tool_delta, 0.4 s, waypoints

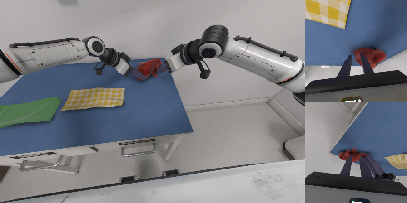R 48 299 440, -43 70 57, -77 6 -64, 28. L -60 360 465, 57 75 34, -51 0 86, 34. Base. Head -7 52. Camera 1149, 0 78 62, 100 0 0

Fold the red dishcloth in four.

R485500519506496515497 L504501511500500500500 B500500500 E501500
